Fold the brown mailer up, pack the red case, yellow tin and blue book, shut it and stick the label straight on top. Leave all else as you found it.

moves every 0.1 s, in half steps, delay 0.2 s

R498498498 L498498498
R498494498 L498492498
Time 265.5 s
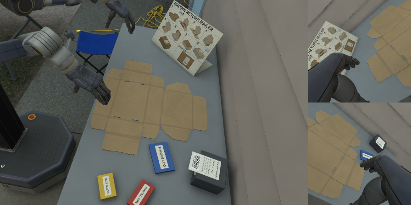C550 R469661379500600500599500487096t515488623i521606624m504606625r487607622l472604602e405654428 L484660482500600500401500513096t515512623i521394624m504394625r487393622l472396602e417655533

R496480499e500482500 L498478500e500482500
R496464499e498466500 L496464499e498466500
R496458497e498458500 L496458497e498458500
R496464497e500464500 L496464497e500464500
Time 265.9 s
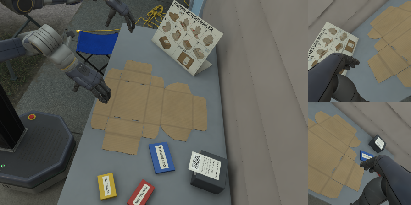C550 R469659379500600500599500487096t515488623i521606624m504606625r487607622l472604602e405652428 L484658482500600500401500513096t515512623i521394624m504394625r487393622l472396602e417653533

R498476498e500476500 L498476498e500478500
hold
hold
hold
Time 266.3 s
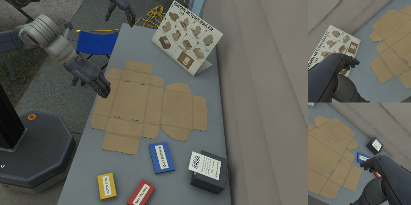C550 R469651379500600500599500487096t515488623i521606624m504606625r487607622l472604602e405644428 L484650482500600500401500513096t515512623i521394624m504394625r487393622l472396602e417646533

hold
hold
B507504501
B520511504
B531517506
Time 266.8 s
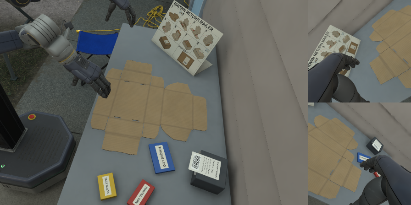C550 R469651379500600500599500487096t515488623i521606624m504606625r487607622l472604602e405644428 L484650482500600500401500513096t515512623i521394624m504394625r487393622l472396602e417645533

B535519507
B530517506
B518510504
hold
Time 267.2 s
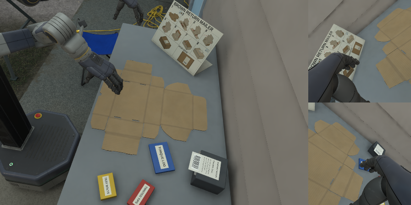C550 R482651386500600500599500488096t515488623i521606624m504606625r487607622l472604602e417644434 L495650489500600500401500512096t515512623i521394624m504394625r487393622l472396602e427646539

hold
R489496494 L489492494
hold
hold
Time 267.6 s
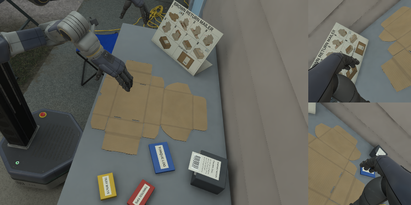C550 R486651388500600500599500489096t515488623i521606624m504606625r487607622l472604602e422644436 L498650491500600500401500511096t515512623i521394624m504394625r487393622l472396602e431645542

hold
hold
hold
hold
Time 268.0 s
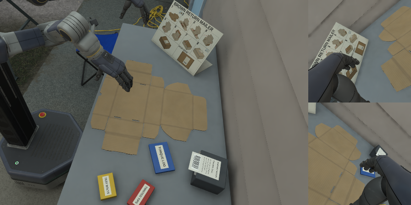C550 R487652389499600500599501489096t515488623i521606624m504606625r487607622l472604602e422644436 L500651492499600500401499511096t515512623i521394624m504394625r487393622l472396602e431646541

hold
R502498498
R505492497501500496500
R511480496499500492500e509504494
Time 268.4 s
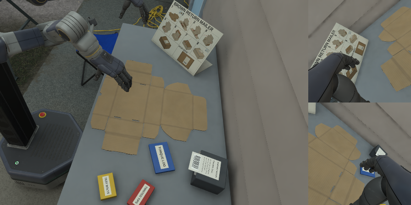C550 R486651388500600500599500489096t515488623i521606624m504606625r487607622l472604602e422644436 L499650491500600500401500511096t515512623i521394624m504394625r487393622l472396602e431645541

R521468494500502488500e521506483
R530458491499502484500e526512478
R538446493498500479500e531510473
R542436493498500475500e539510464
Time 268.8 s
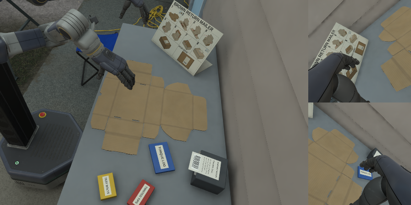C550 R490647388505600500599495488096t515488623i521606624m504606625r487607622l472604602e424644434 L499650492500600500401500511096t515512623i521394624m504394625r487393622l472396602e431645541

R544428494497498473500e542510461
R543424496495498473500e545512451
R545422500495496473500e547516443
R544428506492494474500e548516433
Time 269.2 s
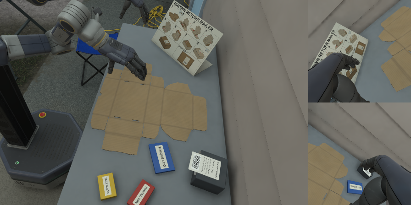C550 R500634387522597497597478489096t515488623i521606624m504606625r487607622l472604602e432647427 L499650492500600500401500511096t515512623i521394624m504394625r487393622l472396602e431646541

R541436509490492478500e545518429
R538450515489490482500e542516422
R538466517488488488500e539516416
R538488517487488494500e535518409
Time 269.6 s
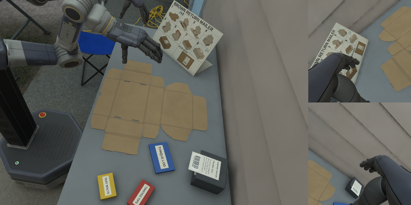C550 R511618388540591492591460495096t515488623i521606624m504606625r487607622l472604602e442650413 L499650492500600500401500511096t515512623i521394624m504394625r487393622l472396602e431645541

R538510513488490500500e528518401
R538534505489492506500e520518398
R536558492492492513500e513518395
R532578481495494519500e503518393
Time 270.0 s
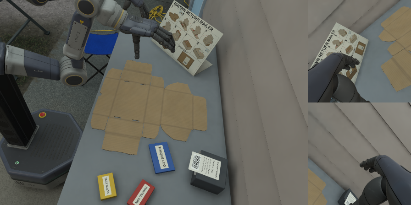C550 R519614391545588487589455506096t515488623i521606624m504606625r487607622l472604602e450653394 L499650492500600500401500511096t515512623i521394624m504394625r487393622l472396602e431645541

R524594470498498524500e495516393
R515610460501502527500e486516398
R507618450503504531500e478516405
R498620445506508534500e475512414
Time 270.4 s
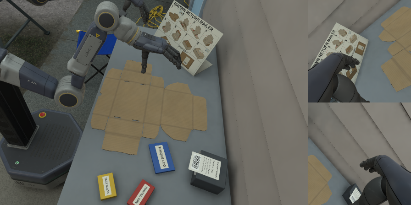C550 R526628389535592483594467512096t515488623i521606624m504606625r487607622l472604602e451656371 L499650492500600500401500511096t515512623i521394624m504394625r487393622l472396602e431645541

R486620441509510532500e472510420
R478614439509512532500e468510427
R472606442511514530500e468508439
R469592446511516528500e470506450
